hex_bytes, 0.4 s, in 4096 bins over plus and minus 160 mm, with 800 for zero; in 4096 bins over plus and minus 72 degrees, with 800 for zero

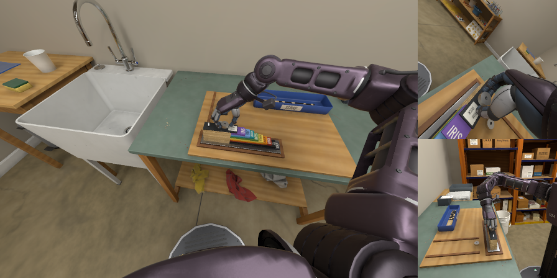R 56 345 338, 1 100 0, -100 1 -2, 28, tips 13 19 104, 20 60 105, 5 60 105, -8 35 54, -18 32 48. Base. Camera 1305, 0 79 62, 100 0 0

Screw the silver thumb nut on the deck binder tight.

7F580380E7FB7F5399A548008008008008008008008008008007F38087FB810819800800800
